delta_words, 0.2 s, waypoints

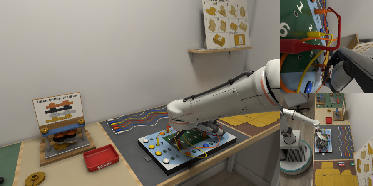R 325 374 620, 82 57 6, 2 -13 99, 0, tips 22 56 153, 26 77 156, 9 63 89, -14 60 80, -31 59 72. Base. Camera 419, -1 31 95, 100 3 0

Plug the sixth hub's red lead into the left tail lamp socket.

R right 2 down 2 near 2 tipnear 1 open 1t504507497i502490495m500501500r500500500l501499501 B500500500
